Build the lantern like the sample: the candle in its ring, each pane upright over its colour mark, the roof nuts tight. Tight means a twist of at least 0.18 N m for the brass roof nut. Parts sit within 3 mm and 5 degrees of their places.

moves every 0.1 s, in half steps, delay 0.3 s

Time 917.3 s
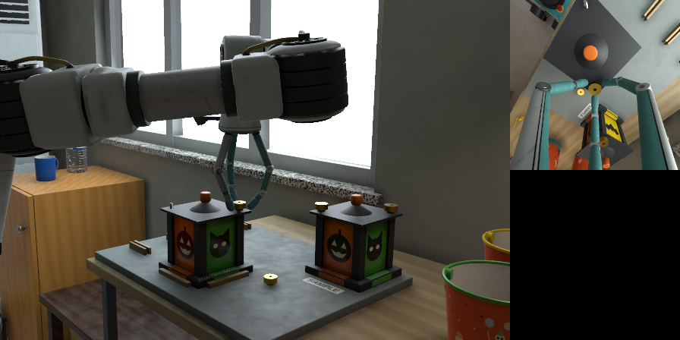C510 R493568511500600500555500584033t500477699i520511699m481511699e516504426

hold
hold
hold
R496498501499506498500t500502500i498499500m501499500
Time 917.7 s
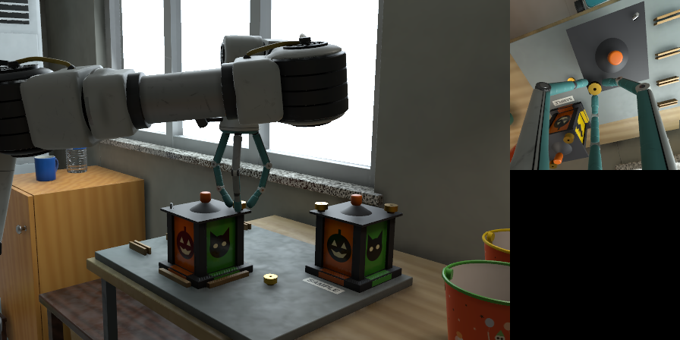C510 R493568511499600500509500600033t500477699i520511699m481511699e516505426

R496498501499518498500t500504500i496498500m503498500
R496498501500558500500
R498498501500602500500t500504500i496498500m503498500e499490490
R497498499500636500500t500501500m502499500
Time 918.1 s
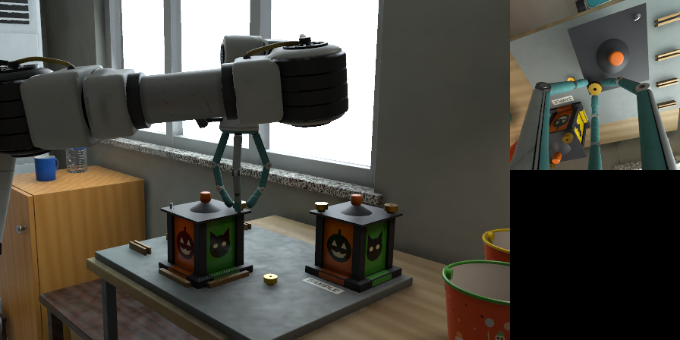C510 R493568511500600500508500600032t500478699i520511699m481511699e516505426

R497496499500652500500t500507498i491495497m509495497
R496496501500656500500t500513495i483491493m517490493
R496496501500658500500t500516494i479490491m519489492
R498496501500660500500m518489493e498494494
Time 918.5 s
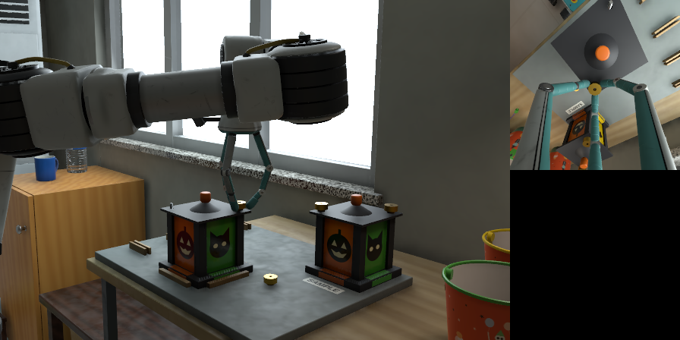C510 R493568511500600500549500587024t500482699i516509700m484509699e516504426

R498496501499662498500t500514496i480491493m517488493
R498496501499662498500t500511497i483494494m514489494
R498496501499660498500t500508498i486496496m511491496e498488494
R497496499500660500500
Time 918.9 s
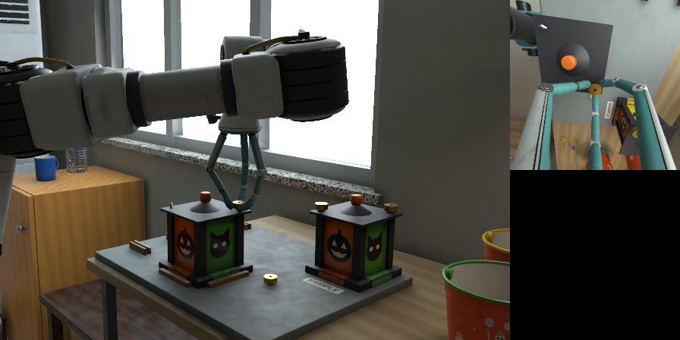C510 R493568511499600500598501520020t500484698i515507698m486509698e516503426

R496496499502660499500
R496496499500660500500t500509497e498492494
R496496499500660500500
R496496499500662500500
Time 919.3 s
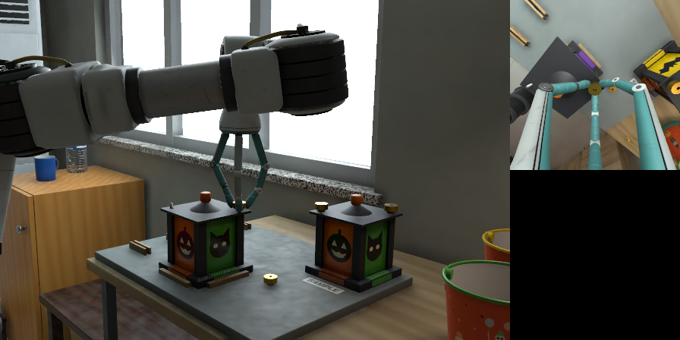C510 R493568511500600500579500438021t500483698i514507699m485509699e515502426

R496496499499662498500e498488494
R496496499499662498500
R496496501500660500500
R496496501500660500500e498488492
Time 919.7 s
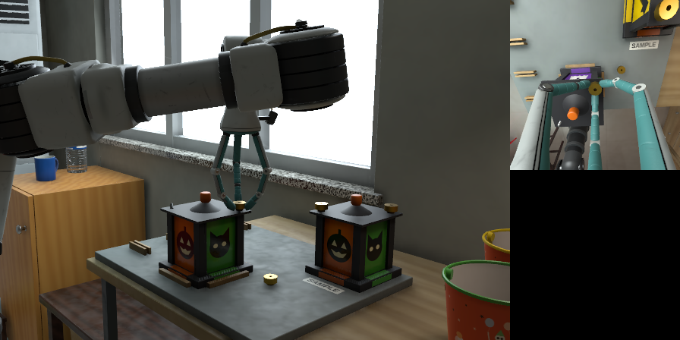C510 R493568511500600500503500400021t500483698i515508699m485509699e515500426

R496496501500652500500
R496496501500612500500
R496496501500566500500
Ri485497495m511490496
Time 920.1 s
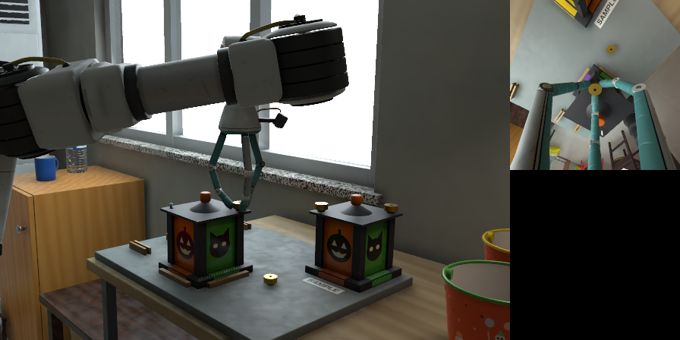C510 R493568511500600500426500433021t500483698i515508699m485509699e515498425

Rt500509497i483497494m511489495
Rt500511497i481495493m513488494
Rt500513496i480494492m516487493
R496496499500508500500i480492492m518487492
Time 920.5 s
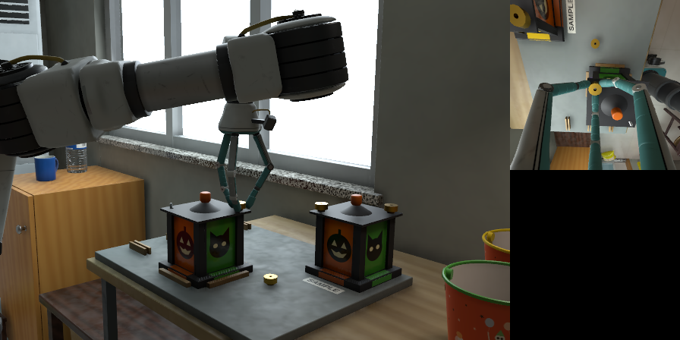C510 R493568511500600500403500474021t500483698i515507699m486509699e515497425

R496496499500544500500
R496496501500588500500m518488492
R496496501499622498500e498490494
R496496501499632498500
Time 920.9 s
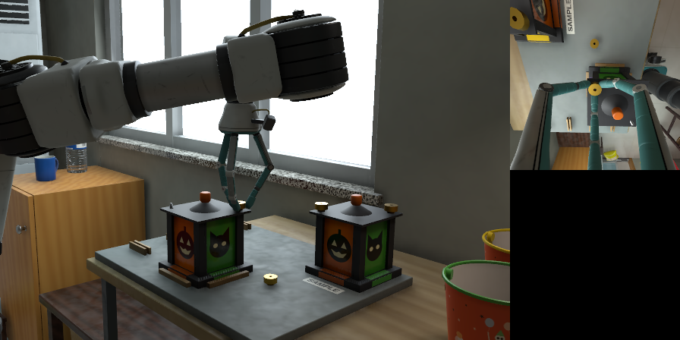C510 R493568511500600500403500477021t500483698i514508699m485508699e515497425

R498496501500600500500
R498496501500560500500
Rt500508498i485498496m510490496
Rt500510497i483497494m512488494
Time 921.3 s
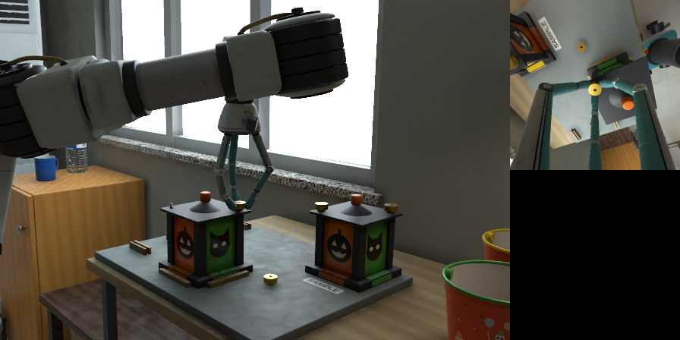C510 R493568511500600500402500522020t500483698i514507699m485508699e514496425

Rt500511496i480496493m514487493
Rt500513496i478495492m516485493
R498496501500506500500
R496496501500534500500m516485492
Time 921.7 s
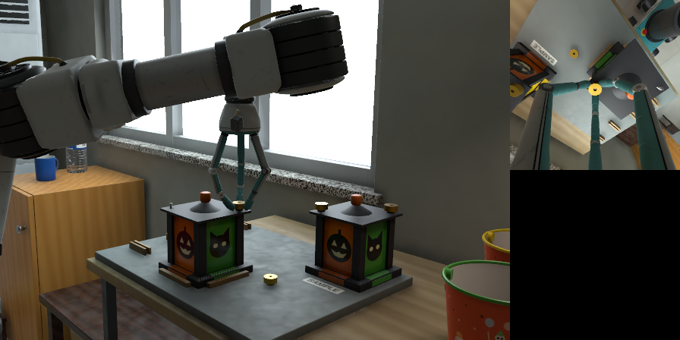C510 R493568511500600500416500554021t500483698i515507699m486509699e514495425

R496496501500566500500i478495492
R496496501500592500500e497490497
R498496501500600500500
R498496501500578500500
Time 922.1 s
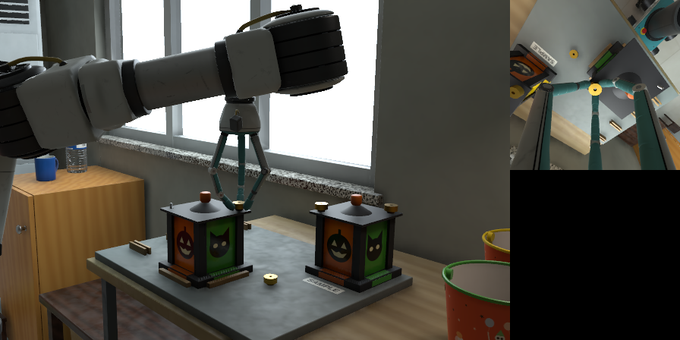C510 R493568511500600500418500558020t500484698i515507699m486509699e514495425

Ri476498492m514483493
hold
Ri474501491m513480492
hold
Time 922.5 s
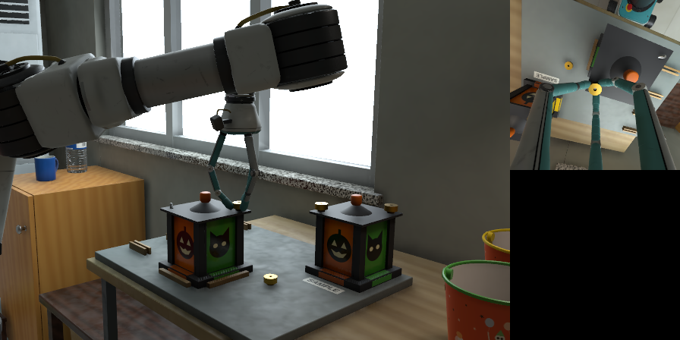C510 R493568511500600500454500589020t500484698i516505699m487511698e514494425

hold
R498496501499492498500t500509497i480501494m512487494
R498496501499476498500t500503499i493500498m503495498
R498496501500434500500t500499500i501500500m499500500
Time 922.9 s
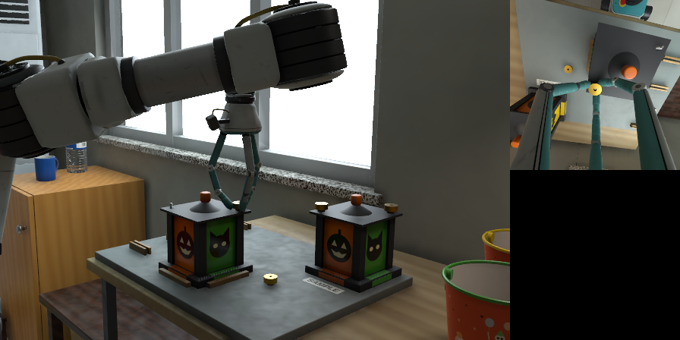C510 R493568511499600500462500592020t500484698i516505699m487511698e514494425

R498496501500392500500t500499500i501501500m499500500
R497496499500360500500t500498500i501501500m499501500e501512497
R496496499500346500500t500498500i502501500m499502500
R496498499500340500500
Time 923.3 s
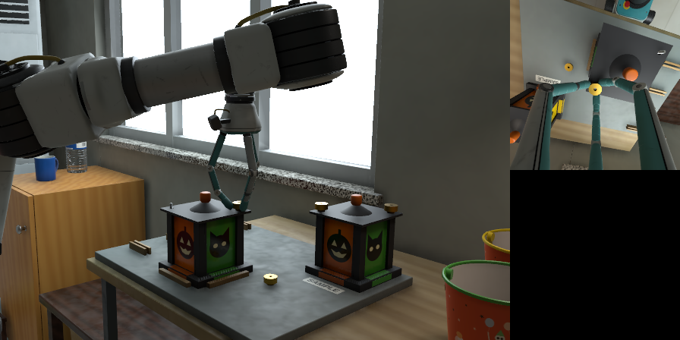C510 R493568511500600500451500587022t500483698i517506699m486511698e514494425

R496500499500338500500
R498498501500338500500t500499500i501502500m498500500e503514495
R498498501500338500500t500498501m497499501
R496496499500338500500t500498501i500503501m497499501
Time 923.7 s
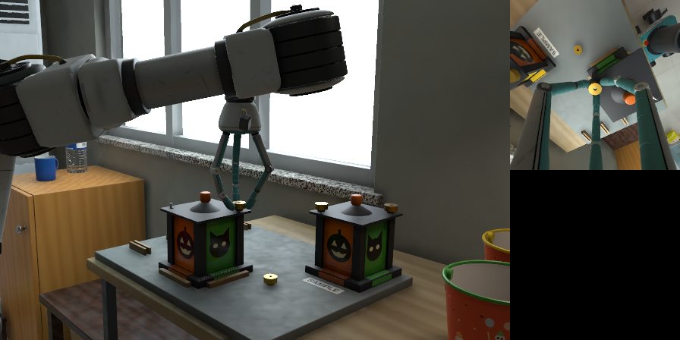C510 R493568511500600500404500527027t500480698i519507699m485513699e514496425

R496498499500346500500t500498501e503514495
R497498499500386500500i500502500m499499500
R498498501502434499500
Rm499500500
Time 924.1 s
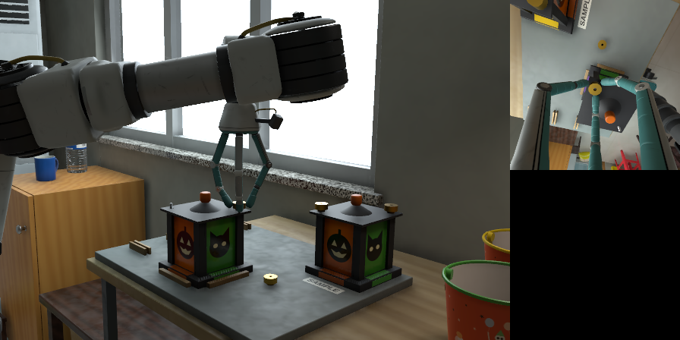C510 R493568511500600500418500443031t500478699i520510699m482512699e515498426

hold
R496498499
hold
Rt500503500i498499500m502498500
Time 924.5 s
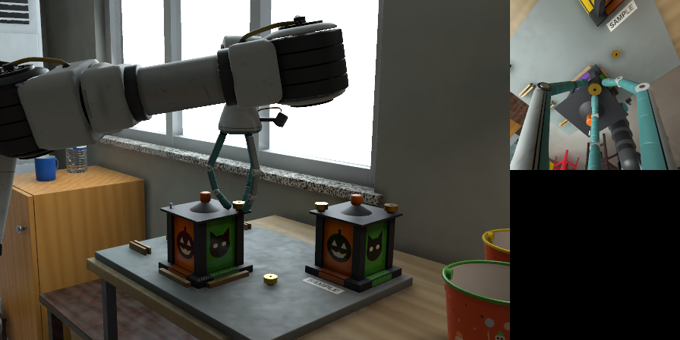C510 R493568511500600500455500411032t500478700i520511699m481511699e515499425

R497498499500506500500t500505500i496498500m504497500
R498498501500516500500t500505500m504497500
R498498501500548500500t500503500i496498500m504498500
R496496501500580500500t500504499i496497499m505497498e499492496
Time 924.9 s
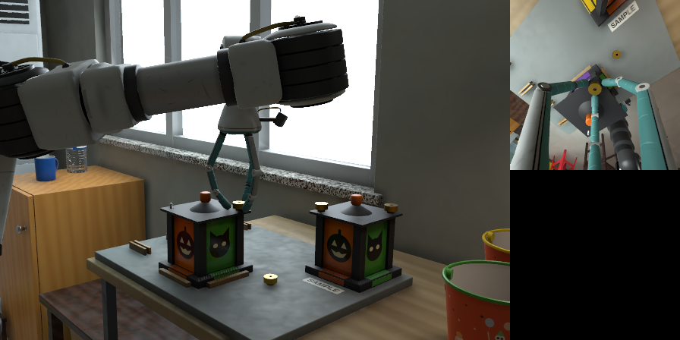C510 R493568511500600500456500410030t500479700i519511699m481511700e515499425

R496496499498606501500t500508497i491495497m511493496
R497496499498618501500t500510496i488494495m513491494
R497498499500624500500t500511496i485495494m511492495
R498496501499620498500i482496494m510489495
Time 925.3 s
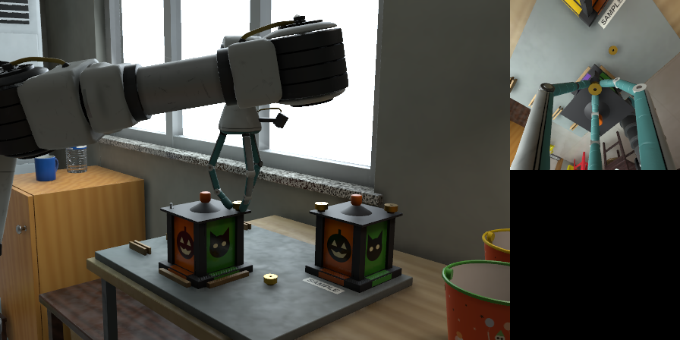C510 R493568511500600500433500426023t500482700i516508699m485509699e515499425

R496496501499588498500i482499495m509486495e499492496
Rt500511496i479502494m509482494
R496496501500522500500t500512496i476504493m510478493
Rt500513496i475504493m510476493
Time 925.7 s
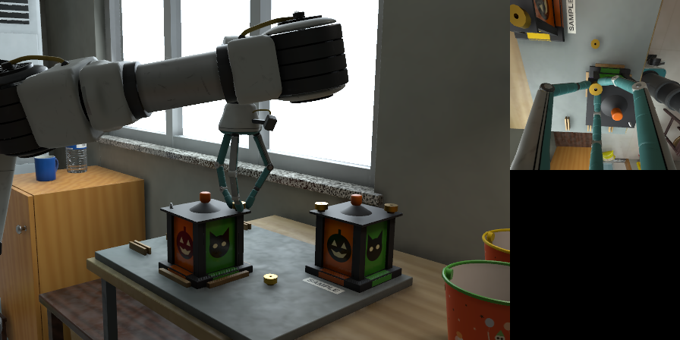C510 R493568511500600500403500474020t500485698i517503698m489513698e515498425

Ri474506493m510475493
Ri474507493m509474493
hold
hold
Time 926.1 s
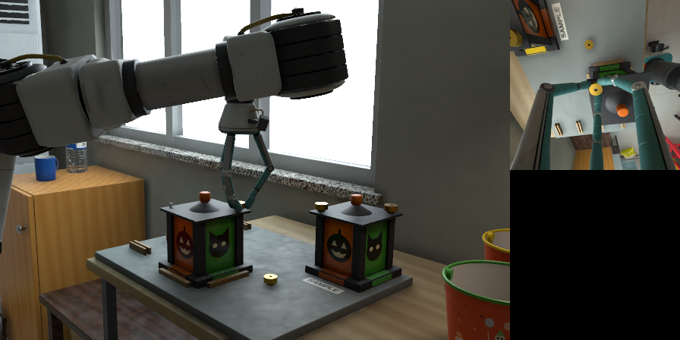C510 R493568511500600500400500495020t500485698i517502698m489514698e514496425

hold
hold
hold
hold
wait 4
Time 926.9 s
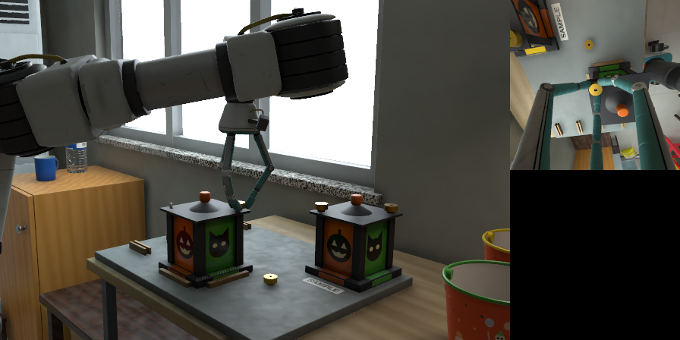C510 R493568511500600500400500495020t500485698i516503698m488513699e514496425

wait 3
Rt501506498i489499497m507490497
Rt500501500i500500501m500500501
Rt500499500i501501500m499500500
Rt500499500i500502500m497500500
Rt500498499i500503499m497500499
Rt500497500i501503500m497501500
Rt500492500i505508500m492502500
Rt500492502i505511501m492500501
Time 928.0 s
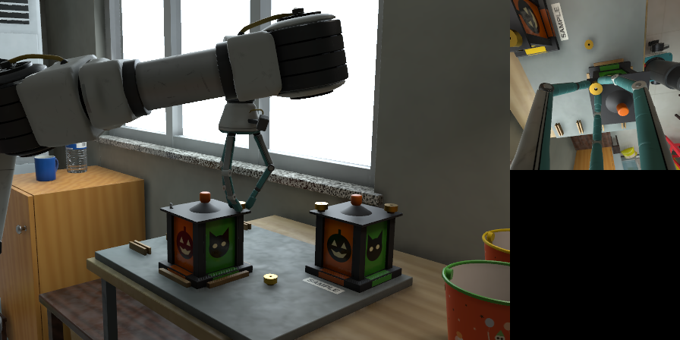C510 R493568511500600500400500496024t500483698i519502699m488514699e514496425

Rt500494501m493499501
Rt500497501i501503501
R498490501i499500500
R496478501m499500500
